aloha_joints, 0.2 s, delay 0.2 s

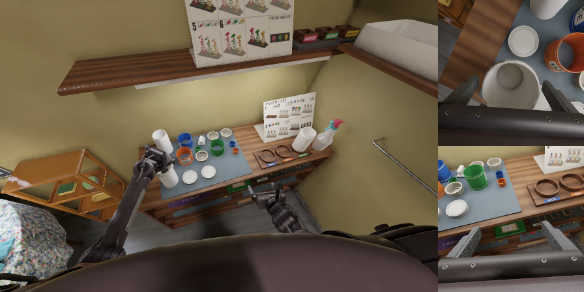R joints -13 63 -62 121 48 -34 42, 363 -238 986, 78 0 -62, 0 -100 0, 104. L joints 9 14 -13 85 -14 -77 59, 542 244 943, 26 17 -95, 53 -85 0, 108. Torso joints 946. Base. Head -7 53. Camera 128 -10 1649, 60 -7 -80, -12 -99 0
[0.162, 0.248, -0.233, 1.480, -0.245, -1.350, 1.038, 0.99, -0.235, 1.093, -1.075, 2.108, 0.843, -0.586, 0.729, 0.94, 0.946, 0.000, 0.000, 0.000, -0.120, 0.919]

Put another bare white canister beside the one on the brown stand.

[0.176, 0.259, -0.281, 1.391, -0.209, -1.270, 1.044, 0.99, -0.235, 1.093, -1.076, 2.108, 0.844, -0.585, 0.729, 0.94, 0.946, 0.000, 0.000, 0.000, -0.119, 0.919]
